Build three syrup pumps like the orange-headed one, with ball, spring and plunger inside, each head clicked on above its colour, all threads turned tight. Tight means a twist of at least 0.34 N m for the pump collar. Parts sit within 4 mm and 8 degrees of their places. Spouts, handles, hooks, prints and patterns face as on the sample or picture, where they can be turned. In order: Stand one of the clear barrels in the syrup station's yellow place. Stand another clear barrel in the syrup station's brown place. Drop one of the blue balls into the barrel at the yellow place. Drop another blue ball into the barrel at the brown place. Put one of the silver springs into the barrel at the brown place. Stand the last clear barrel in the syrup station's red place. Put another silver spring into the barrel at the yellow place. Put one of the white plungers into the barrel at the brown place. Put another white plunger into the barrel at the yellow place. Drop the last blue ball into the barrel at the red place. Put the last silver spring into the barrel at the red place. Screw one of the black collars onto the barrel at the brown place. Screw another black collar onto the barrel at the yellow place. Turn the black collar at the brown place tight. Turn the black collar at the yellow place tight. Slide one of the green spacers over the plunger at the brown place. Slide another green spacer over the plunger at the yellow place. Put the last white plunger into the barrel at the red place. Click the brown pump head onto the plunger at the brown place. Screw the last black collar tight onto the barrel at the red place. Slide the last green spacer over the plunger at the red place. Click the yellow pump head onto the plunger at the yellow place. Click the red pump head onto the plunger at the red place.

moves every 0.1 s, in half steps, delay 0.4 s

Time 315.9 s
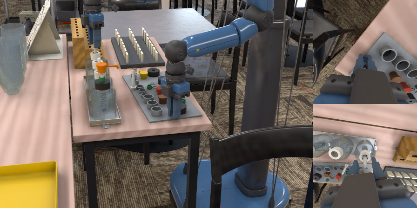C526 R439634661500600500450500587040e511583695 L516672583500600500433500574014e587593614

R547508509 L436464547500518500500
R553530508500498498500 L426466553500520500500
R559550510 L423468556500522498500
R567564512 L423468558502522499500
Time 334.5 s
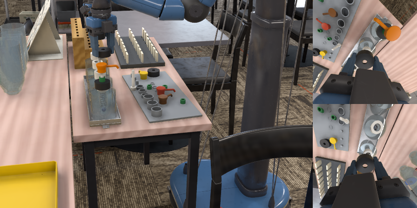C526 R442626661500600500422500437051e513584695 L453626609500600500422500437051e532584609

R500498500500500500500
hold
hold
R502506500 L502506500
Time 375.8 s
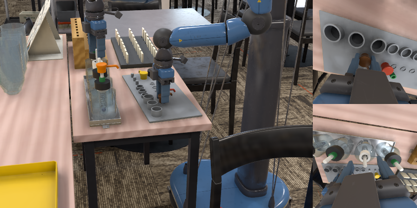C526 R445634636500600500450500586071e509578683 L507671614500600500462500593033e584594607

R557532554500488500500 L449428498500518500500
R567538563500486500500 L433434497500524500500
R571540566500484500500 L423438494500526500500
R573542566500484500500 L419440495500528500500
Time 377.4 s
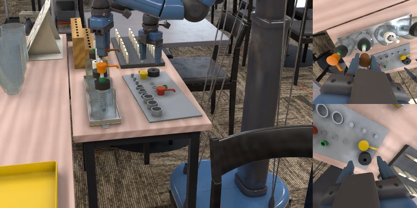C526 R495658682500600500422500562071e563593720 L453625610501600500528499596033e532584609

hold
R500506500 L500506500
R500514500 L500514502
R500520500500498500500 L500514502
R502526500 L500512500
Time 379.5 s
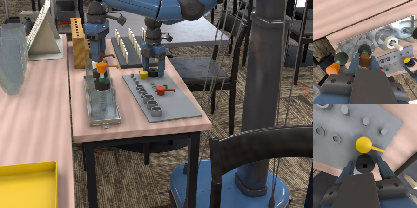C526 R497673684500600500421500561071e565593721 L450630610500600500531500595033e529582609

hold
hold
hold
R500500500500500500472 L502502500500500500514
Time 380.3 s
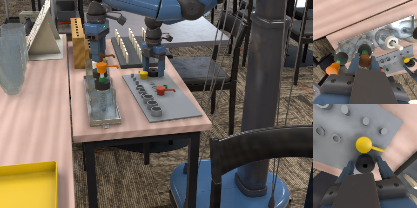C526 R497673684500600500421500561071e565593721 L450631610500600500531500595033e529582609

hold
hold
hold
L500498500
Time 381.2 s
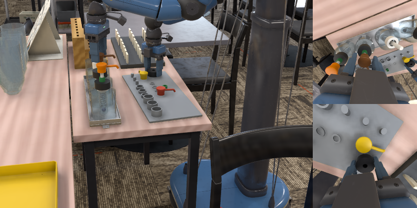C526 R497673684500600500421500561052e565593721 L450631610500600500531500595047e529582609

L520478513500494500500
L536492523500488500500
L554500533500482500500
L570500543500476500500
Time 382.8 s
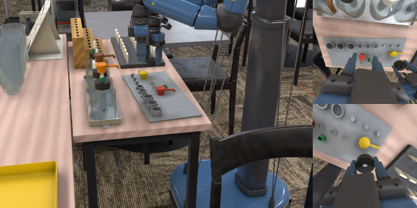C526 R495658682500600500418500558052e566593721 L488640633500600500486500599047e562593612

R456466459500466500500 L545542527500484500500
R456466459500468500500 L530528519500490498500
R456468459500468500500 L516514512
R456468459500466500500 L505506503502498500500
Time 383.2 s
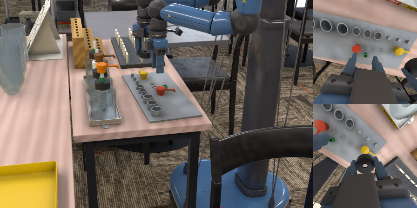C526 R487649675500600500408500539052e557594717 L503654642500600500469500595047e574594608

R456468461500466500500
R456468461500466502500
R458466459500466502500
R458466459500468500500
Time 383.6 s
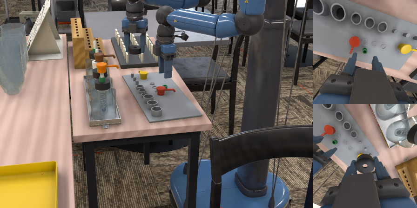C526 R478641666500600500401500514052e545594710 L509660646500600500463500593047e577594606

R456466459500468500500
R456468459500466500500
R456470461500466500500
R456474459500466500500
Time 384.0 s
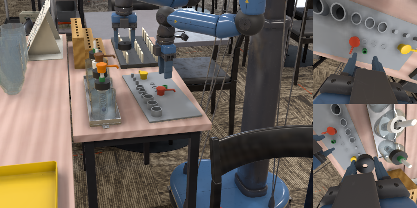C526 R468634657500600500401500488052e534592702 L509660646500600500462500593047e578594606

R456482459500466502500
R456490459500466502500
R458494461498468500500
R463498467498472500500
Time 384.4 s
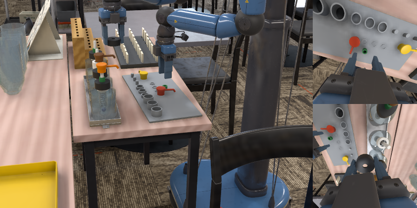C526 R458627648500600500407500462052e523587694 L509660646500600500462500593047e578594606

R473502475500480502500
R481502483500486502500
R490498491500492500500
hold
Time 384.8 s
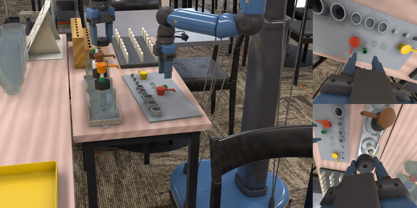C526 R448626639501600500420500440052e513581686 L509660646500600500462500593047e578594606

hold
R500500500
hold
hold
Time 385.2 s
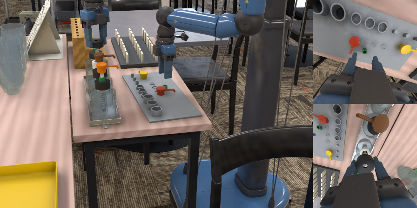C526 R445626636500600500426500433052e509577682 L509660646500600500462500593047e578594606

R502506499 L500506500500500500491
R502514499 L500514500
R500522500 L502520500
R500526500 L502526500
R500526500 L500534500
R500526500 L500538500
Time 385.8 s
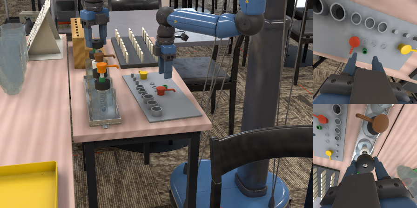C526 R445627636500600500426500433052e509577682 L509660646500600500462500593047e578594606

R500528500 L500532500
R500532500 L500526500
R500532500 L500518502
R502528500 L500512500
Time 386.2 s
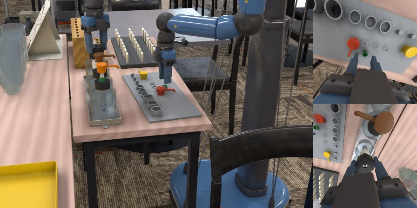C526 R445632635500600500426500433052e509577682 L509666646500600500462500593038e577594606

R502524500
R500520500
R500514500
R500512500500502500500 L502500500
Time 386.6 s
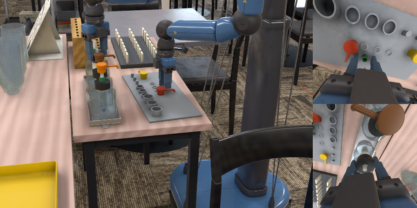C526 R445639635500600500426500433052e509577683 L509673646500600500462500593038e576594607

R500506498500518502500
R500504500500538500500 L500500500
R500504500500564500500
R500504500500588500500
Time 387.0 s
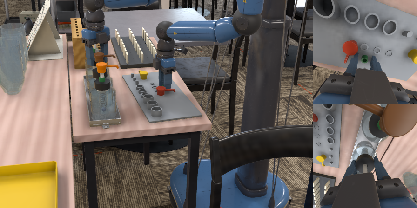C526 R445644636500600500426501433052e509577682 L509673646500600500462500593038e576594607

R500504500500598500500
R500504500500600500500
R500504500500600500500
R500504500500600500500
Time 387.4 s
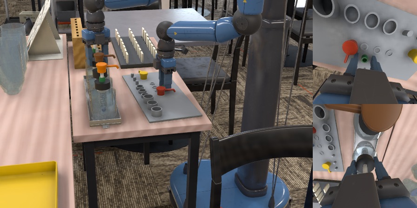C526 R445644636500600500410500457052e509577682 L509673646500600500462500593038e576594607

R500504500500600500500
R500504500500600500500
R500504500500600500500
R500504500500600500500
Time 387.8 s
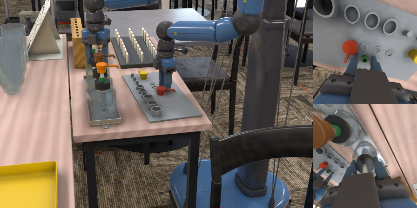C526 R445644636500600500405500530052e509577682 L509673646500600500462500593038e576594607

R500504500500602500500
R500504500500600500500
R500504500500600500500
R502504500500600500500
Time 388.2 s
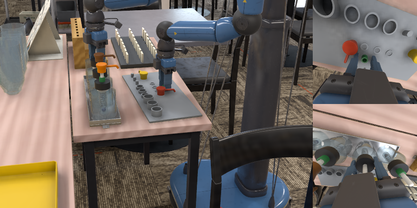C526 R445644636500600500452500587052e509577682 L509673646500600500462500593038e576594607

R502504500500600500500
R502504500500600500500
R502504500500600500500
R500504498500600500500
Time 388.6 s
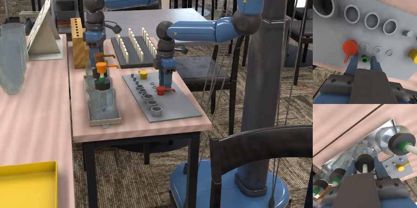C526 R445644636500600500526500597052e509577683 L509673646500600500462500593038e576594607

R500504498500600500500
R500504498500600500500
R500504498500600500500
R500504498500598500500
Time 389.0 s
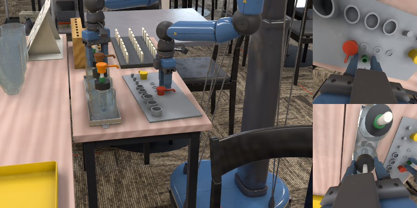C526 R445645636500600500585500552052e509578683 L509673646500600500462500593038e576594607

R500504498500586500500
R500504498500570500500
R500504498500540500500
R500504498500514500500
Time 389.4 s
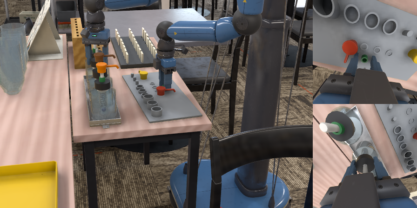C526 R445645636500600500598500479052e509577683 L509673646500600500462500593038e576594607

hold
hold
hold
hold
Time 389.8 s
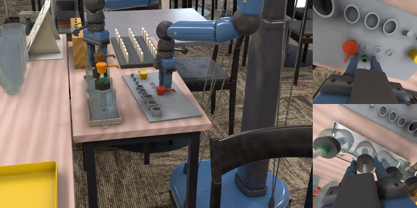C526 R445645636500600500575500434052e509577682 L509673646500600500462500593038e576594607

hold
hold
R500504498500500500510
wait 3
L498500500
hold
R501498502500490500500
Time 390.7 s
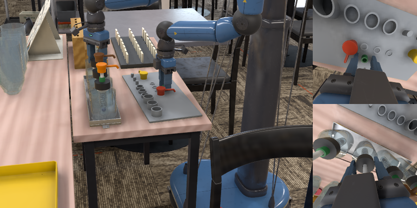C526 R445645636500600500575500433061e509577682 L509673646500600500462500593038e576594607

R501498502500474500500
R500500500500448500500
R500500500500420500500
R500500500500404500500
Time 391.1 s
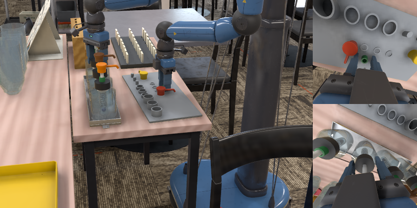C526 R445645635500600500575500434062e509577682 L509674646500600500462500593038e576594607

R500500500500400500500
R500498500500400500500
R500498500500400500500
R500500500500400500500
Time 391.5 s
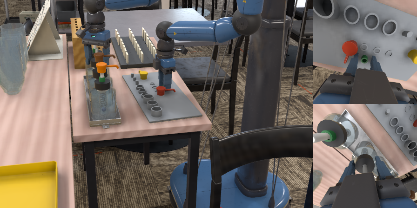C526 R445645636500600500597500476062e509578683 L509673646500600500462500593038e576594607

R500500500500400500500
R500498500500400500500
R500498500500400500500
R500500500500398500500
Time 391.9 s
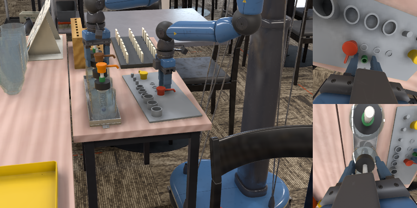C526 R445645636500600500586500551062e509578683 L509673646500600500462500593038e576594607

R500500500500398500500
R500500500500400500500
R500498500502400500500
R500498500502400500500
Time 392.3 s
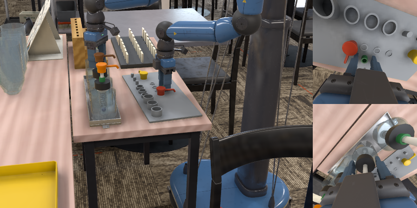C526 R445645636500600500526500597062e509578683 L509674646500600500462500593038e576594607

R502500500500400500500
R502500500500398500500
R500498500500398500500
R500498500500400500500
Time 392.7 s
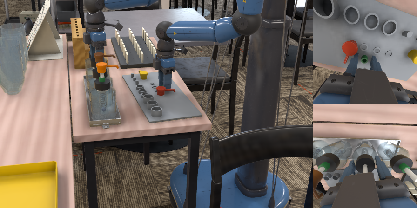C526 R445645636500600500450500587062e509577682 L509674646500600500462500593038e576594607

R500500500500400500500
R500500500500400500500
R500498500500400500500
R500498500500400500500
